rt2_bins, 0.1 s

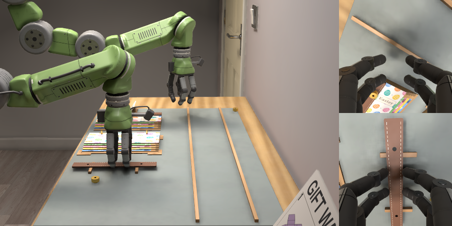R 432 -164 838, 0 0 -100, 0 -100 0, 21, tips 18 -18 147, 18 19 146, -18 19 147, -18 -18 146. L 598 252 884, 0 0 -100, 50 -87 0, 30, tips 18 23 147, 18 -23 147, -18 -23 147, -18 23 146. Base. Camera 575 -1206 1289, -1 95 -30, 100 1 -1

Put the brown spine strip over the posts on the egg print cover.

0 128 128 128 128 128 128 232 128 129 128 128 127 128 128 127 128 128 129 128 128 128 128 128 128 128 194 128 128 128 128 128 128 128 128 128 128 128 128 128 128 128
